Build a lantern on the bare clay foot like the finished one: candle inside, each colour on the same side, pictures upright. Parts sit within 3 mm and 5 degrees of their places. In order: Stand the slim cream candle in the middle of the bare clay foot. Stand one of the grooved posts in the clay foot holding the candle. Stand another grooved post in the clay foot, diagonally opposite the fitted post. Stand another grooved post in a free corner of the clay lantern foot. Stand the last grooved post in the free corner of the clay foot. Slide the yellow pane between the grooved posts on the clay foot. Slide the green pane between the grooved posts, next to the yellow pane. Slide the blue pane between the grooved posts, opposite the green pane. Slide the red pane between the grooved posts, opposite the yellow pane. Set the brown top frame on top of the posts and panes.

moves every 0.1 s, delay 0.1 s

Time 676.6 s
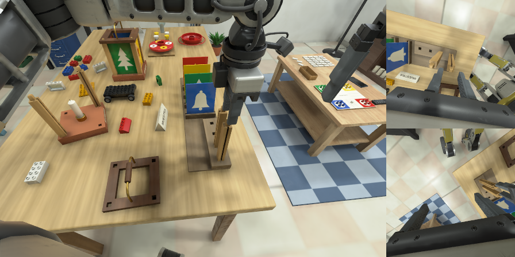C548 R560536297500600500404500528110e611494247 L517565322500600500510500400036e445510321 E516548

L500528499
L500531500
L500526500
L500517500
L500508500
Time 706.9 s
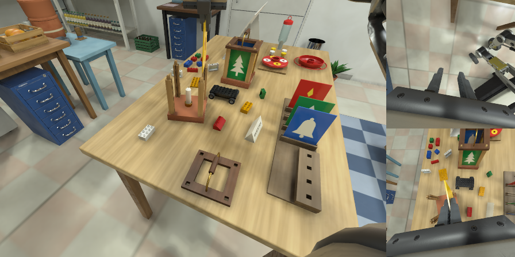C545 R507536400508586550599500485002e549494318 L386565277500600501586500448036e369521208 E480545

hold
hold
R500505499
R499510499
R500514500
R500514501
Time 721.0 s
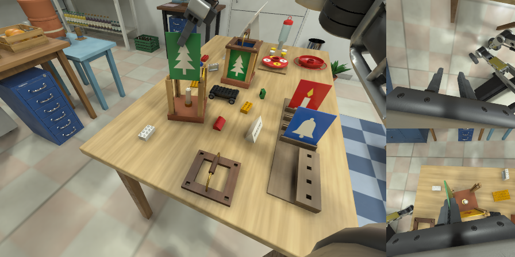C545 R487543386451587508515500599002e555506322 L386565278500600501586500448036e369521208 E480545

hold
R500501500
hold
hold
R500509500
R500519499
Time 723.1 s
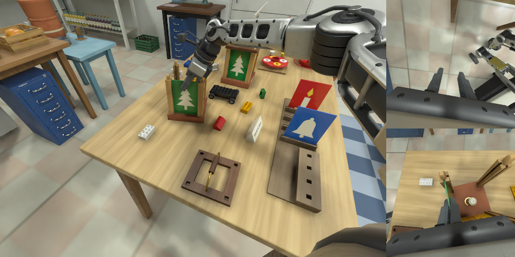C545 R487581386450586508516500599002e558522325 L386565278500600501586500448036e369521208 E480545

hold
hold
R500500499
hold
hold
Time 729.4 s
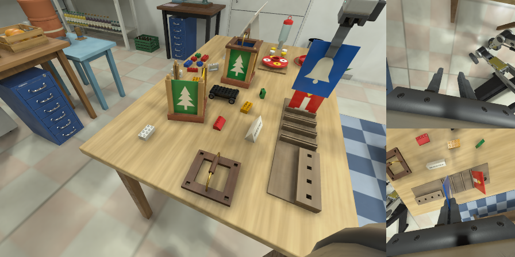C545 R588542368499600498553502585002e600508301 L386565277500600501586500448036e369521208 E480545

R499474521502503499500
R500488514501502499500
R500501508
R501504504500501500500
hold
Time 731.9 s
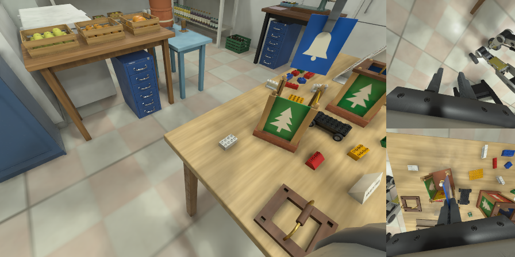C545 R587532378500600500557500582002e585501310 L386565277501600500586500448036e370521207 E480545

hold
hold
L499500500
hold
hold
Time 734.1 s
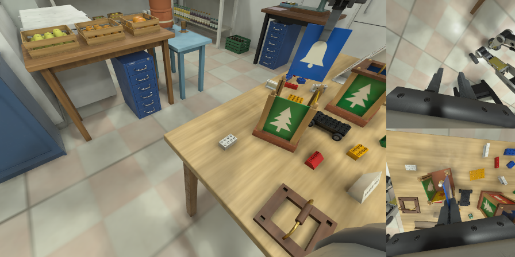C545 R587539379500600500557500582002e588504310 L386565278500600501586500448036e369521208 E480545

R500515500
R500512500
R500509500
R500505499
hold
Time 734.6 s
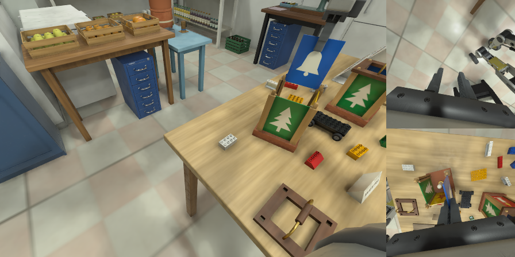C545 R587545379500600500557500582002e591507309 L386565278500600501586500448036e369521208 E480545

hold
hold
R500509501
R500519501
R500528500
R500534500
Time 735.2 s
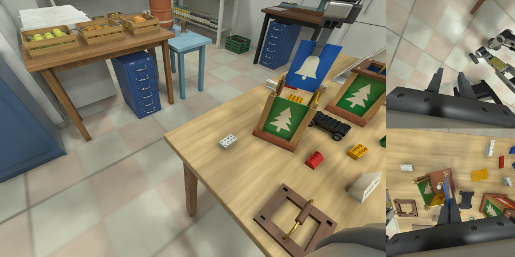C545 R587549379500600500557500582002e592509308 L386565278500600501586500448036e369521208 E480545

R500537500
R500537500
R500536500
R500535500
R500532500
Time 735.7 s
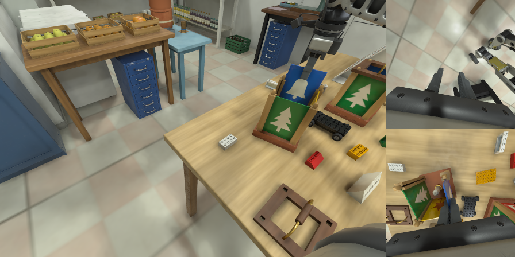C545 R587569379500600500557500582002e596517307 L386565278500600501586500448036e369521208 E480545

R500526500
R500518500
R500511500
R500505499
hold
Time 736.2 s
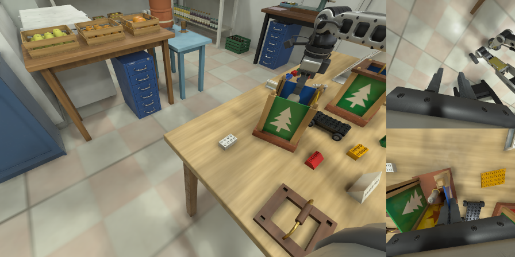C545 R587581379500600500557500582002e596521308 L386565278500600501586500448036e369521208 E480545

R501502500
hold
R501502500500500500524
hold
hold
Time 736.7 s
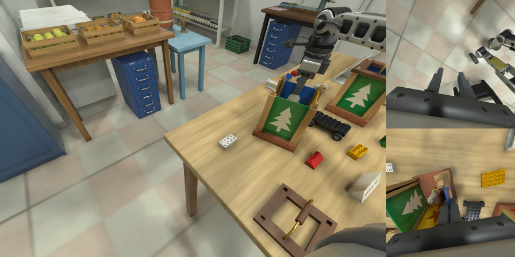C545 R587581379500600500557500582013e597521308 L386565278500600501586500448036e369521208 E480545

hold
hold
hold
R500490500
R500479500e499489500
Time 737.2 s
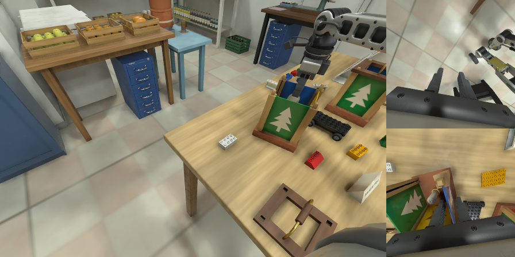C545 R587582379500600500557500582026e597521307 L386565278500600501586500448036e369521208 E480545

R502468498499500500500
R508462494498501499500
R521471486496502497500
R533484478493503495500
R542495472491504493500
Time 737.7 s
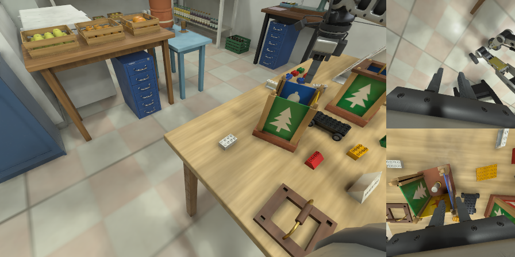C545 R592567376502600497559501581026e598516306 L386565278500600501586500448036e369521208 E480545

R546500468490504492500
R547501467490504492500
R547501468490504492500
R547501468490504491500
R548502468490505491500
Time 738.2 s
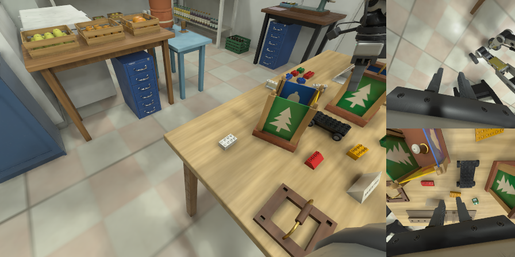C545 R616565359515597479565506576026e605517299 L386565278500600501586500448036e369521208 E480545

R548501468491505491500
R547500468491504491500
R546500468491504491500
R547501468491504491500
R547501468491504491500
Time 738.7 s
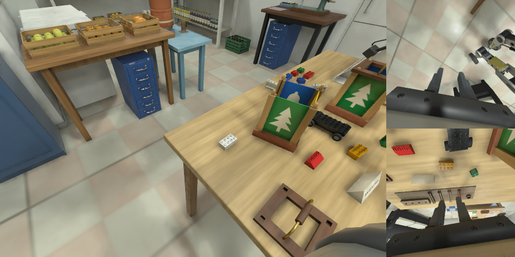C545 R642566341527588461572508569026e609520293 L386565278500600501586500448036e369521208 E480545

R547500468491503490500
R547500468491503490500
R546503469492503491500
R540510469494502493500
R533517471496501495500
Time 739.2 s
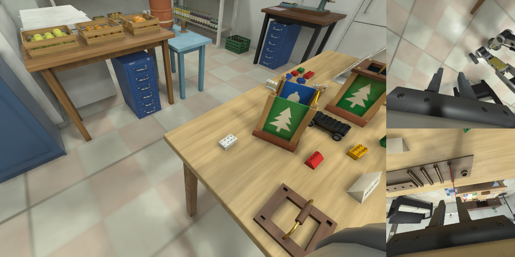C545 R668567323538575445578506562026e611523291 L386565278500600501586500448036e369521208 E480545

R523518477498500497500
R513515486
R505509494
hold
hold
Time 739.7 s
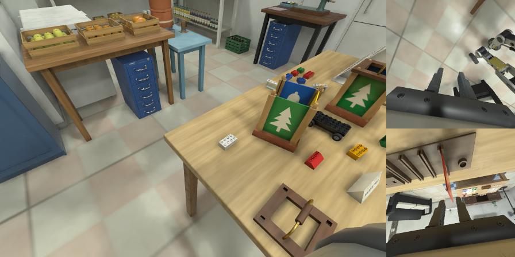C545 R678574313541571442579505561026e613527287 L386565278500600501586500448036e369521208 E480545

hold
hold
R503505496500501500500
R506511492
R509516488
R511518485
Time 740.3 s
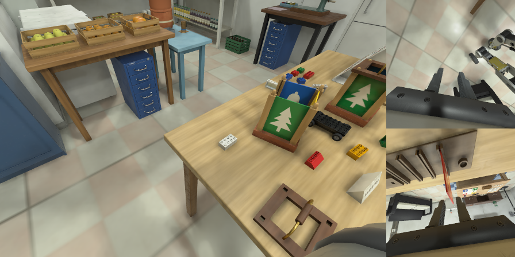C545 R680577311540571442579504561026e613527287 L386565278500600501586500448036e369521208 E480545

R509514487
R506509492
R503505496
hold
R500500500
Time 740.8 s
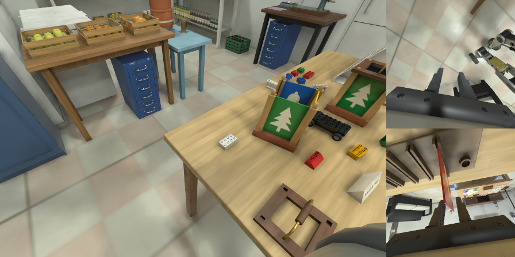C545 R684583306540571442579504561026e614529285 L386565278500600501586500448036e369521208 E480545

R500499501500500500474
hold
R500500500
hold
hold
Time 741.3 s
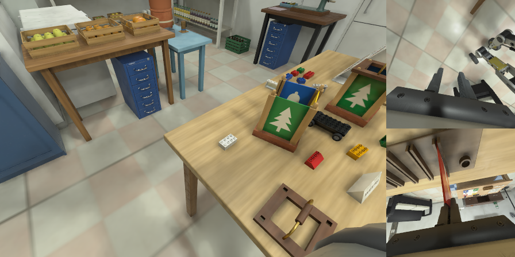C545 R684583306540571442579505561002e614529285 L386565278500600501586500448036e369521208 E480545

hold
R500492500
R500484500
R500480500501499500500
R499478501501498501500
R497473505501494504500
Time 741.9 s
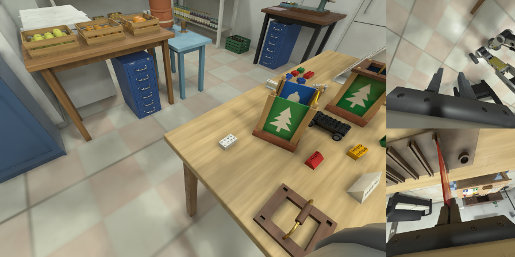C545 R684579306540571442579504561002e616528282 L386565278500600501586500448036e369521208 E480545

R495467510502490506500
R492467517503488507500
R487470525503487507500
R482476534503486507500
R478481541503486506500
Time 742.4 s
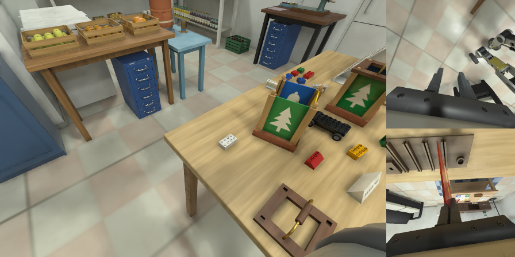C545 R680561313541578454566509574002e617527279 L386565278500600501586500448036e369521208 E480545

R476484544503486506500
R475486546504486506500
R474486545504485505500
R473486543504485504500
R472486541504485504500
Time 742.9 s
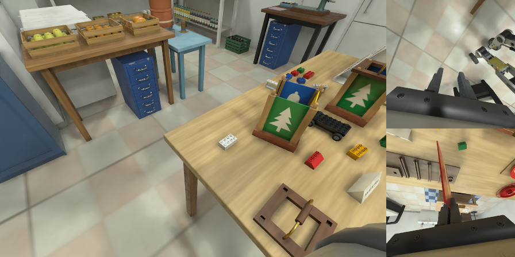C545 R667552337543586471542510590002e611521290 L386565278500600501586500448036e369521208 E480545

R471486538503485504500
R470485535503485503500
R468485533504484502500
R466485530504484501500
R465485528503485501500
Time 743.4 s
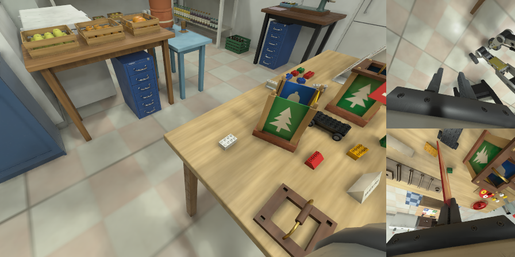C545 R650544357543589489514505599002e605516298 L386565278500600501586500448036e369521208 E480545

R464485525503485501500
R462485522504484500500
R461485519504484499500
R459485517503485499500
R457484515503485499500
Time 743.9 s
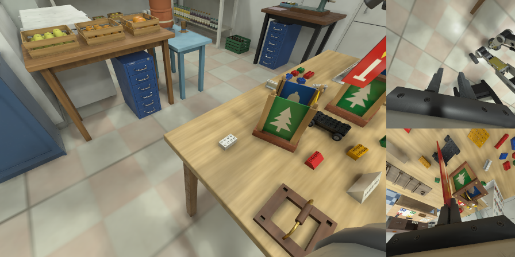C545 R630536370544589508484499599002e603514299 L386565278500600501586500448036e369521208 E480545

R456484512504485498500
R455484508504485497500
R453485506503485497500
R452485504503485496500
R451484502503485495500e495491502
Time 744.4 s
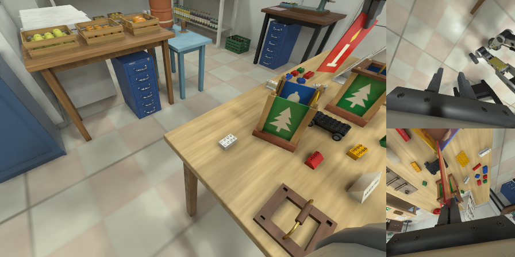C545 R608528376544586525459494591002e602513301 L386565278500600501586500448036e369521208 E480545

R450484501503485495500
R451485500504486495500
R455491500504486494500
R461499500503486493500
R469510501503487493500
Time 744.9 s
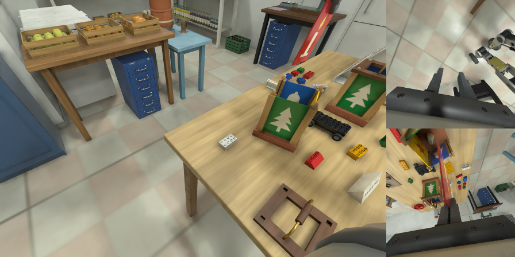C545 R579520377542579544433494574002e598509303 L386565278500600501586500448036e369521208 E480545

R478520502503487493500
R489524501503490494500
R496522501502493496500
R498516501501496498500
R499510500
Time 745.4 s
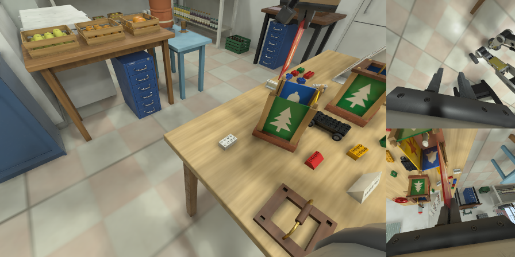C545 R569528377541572556420499559002e600513303 L386565278500600501586500448036e369521208 E480545

R500507500
R501506500
R501504500
R500501500
hold
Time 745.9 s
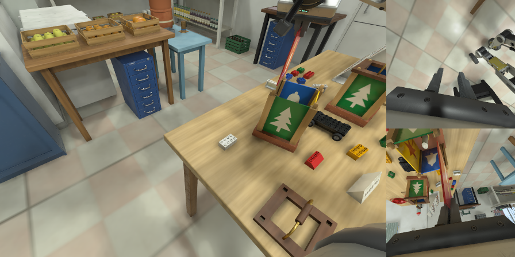C545 R569533378541571558418500558002e600514302 L386565278500600501586500448036e369521208 E480545

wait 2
R500505500
R501510501
R501514501
R500515500
R500513500
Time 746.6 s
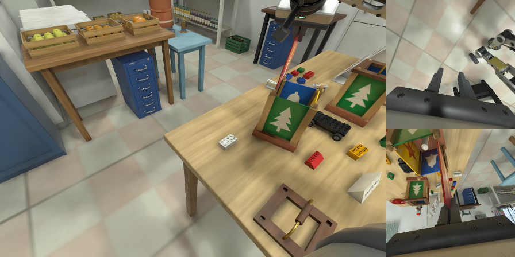C545 R569536378541571558418500558002e601516302 L386565278500600501586500448036e369521208 E480545

R500510500
hold
hold
hold
R500509500
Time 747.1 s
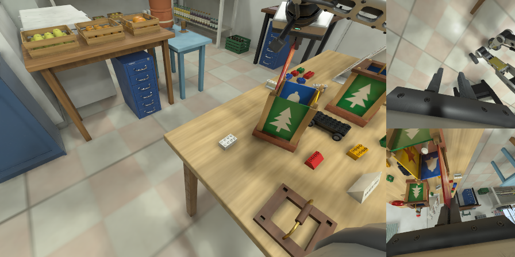C545 R569541378541571558418500558002e602517302 L386565278500600501586500448036e369521208 E480545

R500519500
R500528500
R500534500
R500537500
R500537500
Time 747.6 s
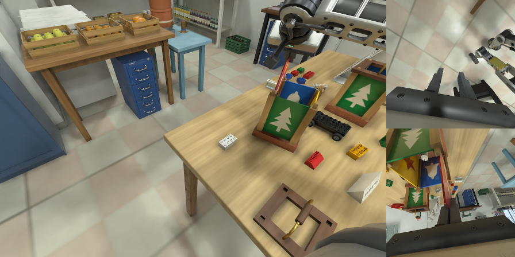C545 R569551378541571558418500558002e603520301 L386565278500600501586500448036e369521208 E480545

R500537499
R500536499
R500532500e498505502
R500526500e498502502
R500518500
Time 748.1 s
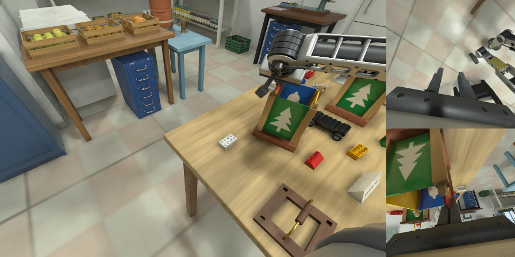C545 R569573378541571558418500558002e603525302 L386565278500600501586500448036e369521208 E480545

R500511500
R500505500
hold
hold
hold
R500503500499500500524
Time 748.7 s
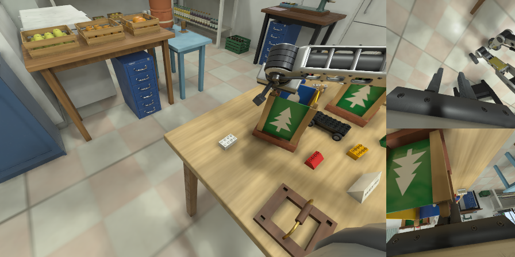C545 R569577378541571558418500558002e602525302 L386565278500600501586500448036e369521208 E480545

hold
R500501500500500500500
R500499500
hold
hold
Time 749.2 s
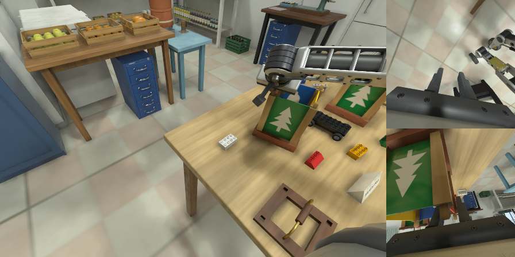C545 R569578378541571557418500558026e602526302 L386565278500600501586500448036e369521208 E480545

hold
R496493494
R492486489
R491483488499500501500
R492483488498500502500
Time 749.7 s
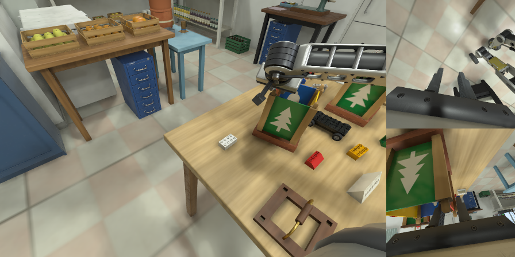C545 R567575376541571558418500558026e603525302 L386564278500600501586500448036e369521208 E480545

R491480486493500504500
R490476483489500507500
R489476477486500510500
R488479471484500511500
R486483466484500511500
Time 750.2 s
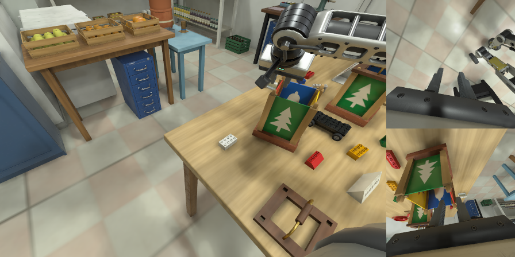C545 R562563366532583546418500558026e604522300 L386565278500600501586500448036e369521208 E480545

R485487462484501511500
R484492458484501511500
R485497458484500511500
R487506464484500511500
R490514473485501511500
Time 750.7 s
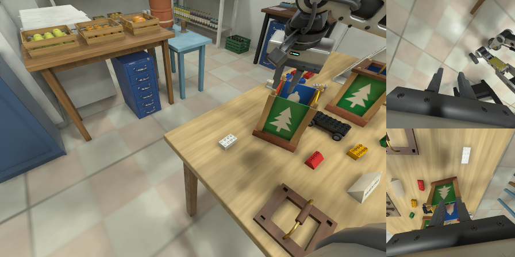C545 R554557346513597519418500557026e606520297 L386565278500600501586500448036e369521208 E480545

R493518483487501508500
R497517492491500506500
R499511498
hold
hold
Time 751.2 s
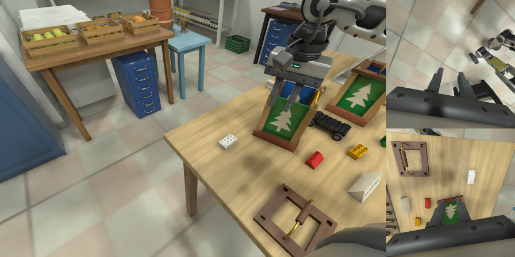C545 R551564337500600500418500558026e608522295 L386564278500600501586500448036e369521208 E480545

hold
B498500496
B492500484
R500500499 B483501467
R502499498 L501499500 B475501451
B470501441
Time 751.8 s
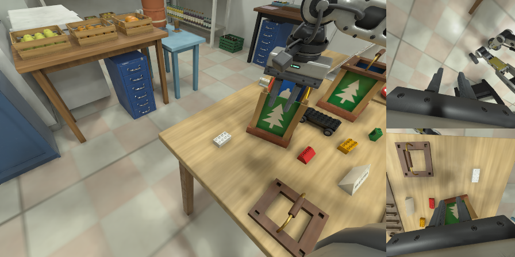C545 R551565337500600500418500558026e610522292 L386565277500600500586500448036e370521209 E480545

L501500500 B468502435
L501500500 B468502435
L500500500 B470502439
B475501449
B482501463
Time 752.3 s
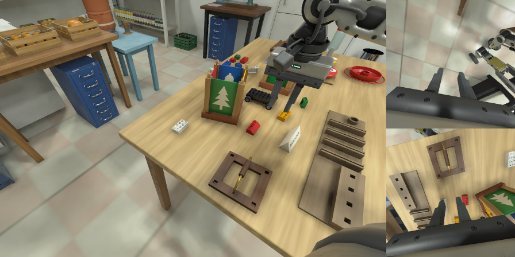C545 R551564337500600501418500558026e608523295 L386564278500600501586500448036e369521208 E480545

L499501500 B491500480
R498501501
L499501500
R499500501499500500500
hold
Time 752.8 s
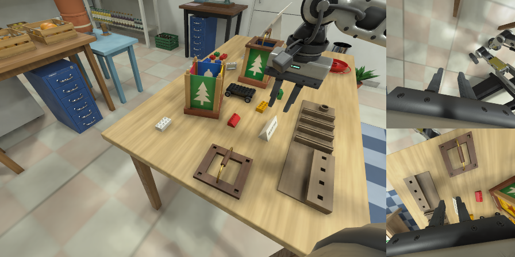C545 R551565337500600501418500558026e608522295 L386565278500600501586500448036e369521208 E480545

hold
hold
R498496499501500499500
R494493496502499499503
R487502492505498497500
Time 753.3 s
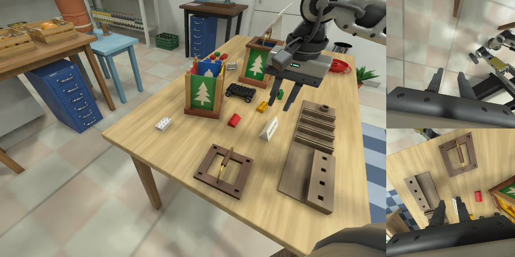C545 R550563337501600501418500558026e608522295 L386565278500600501586500448036e369521208 E480545

R480514488509498495503
R472524484511498494500
R467529482513497493503
R466531481513496492500
R466531480513496492503
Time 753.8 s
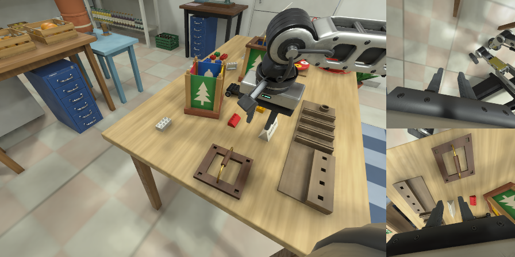C545 R536574329511597520416499553035e602523302 L386565278500600501586500448036e369521208 E480545

R466530480513497492500e452505537
R467529481513497492500
R474525486511498493500
R482523492507498496500e459508517
R493520500504499498500e479500508
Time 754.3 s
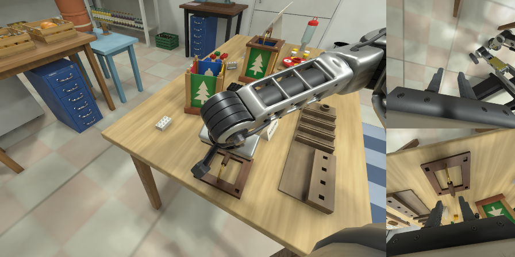C545 R521587320523588541413500549038e576526320 L386564278500600501586500448036e370521208 E480545

R501516505
R502510504
hold
R500500500
hold
hold
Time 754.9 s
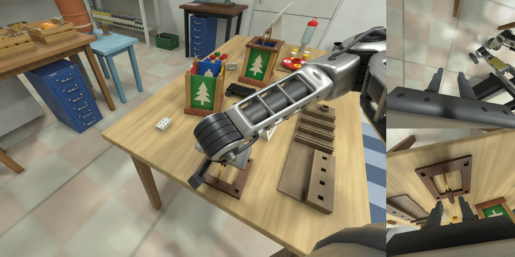C545 R520595321524587544412500548038e571528322 L386565278500600501586500448036e369521208 E480545

R502506504
R504513508
R506519510499500500500
R507522511
R505518509
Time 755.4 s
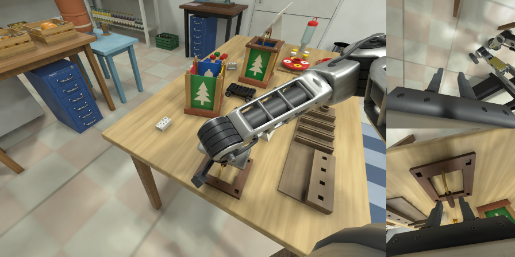C545 R521600324524587544412500548038e573530321 L386564278500600501586500448036e369521208 E480545

R503512506
R501505503
R501502501
hold
R500500500500500500471
hold
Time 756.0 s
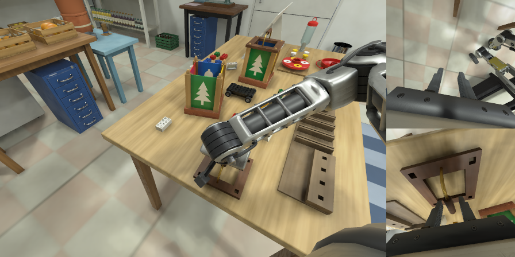C545 R523606327524587543412500548038e575532320 L386564278500600501586500448036e369521208 E480545

hold
hold
hold
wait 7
R499491500
R499481500
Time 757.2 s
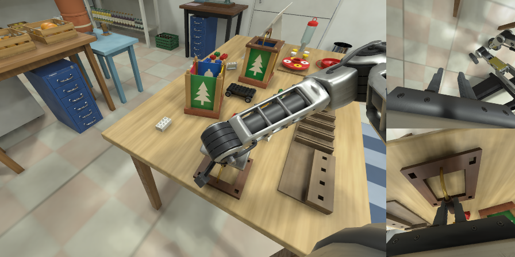C545 R523606327524587543412500548015e575532320 L386564278500600501586500448036e369521208 E480545

R500469500
R500460501
R500453503
R499450507
R498451513500499499500e506472495
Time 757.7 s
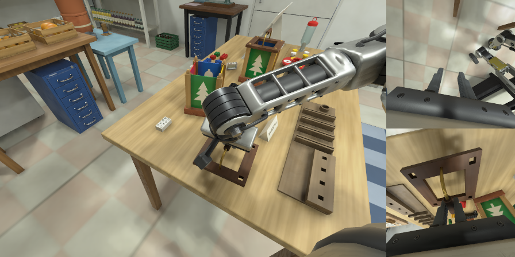C545 R522585328523587543412500548015e578524319 L386564278500600501586500448036e369521208 E480545

R497453519500498499500
R496458527500498500500
R495465535500497500500
R494471541501496500500
R493476545501496500500
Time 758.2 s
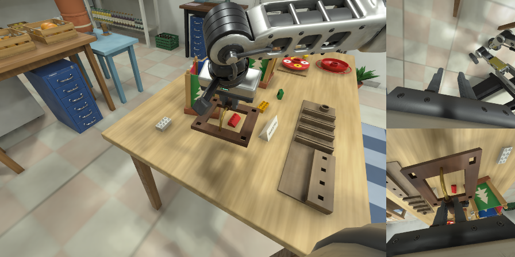C545 R520563342522587544410501544015e580512317 L386564278500600501586500448036e369521208 E480545

R493479547501496500500
R493481547500496500500
R493483548500496501500
R493485549501496501500
R493488550501495500500
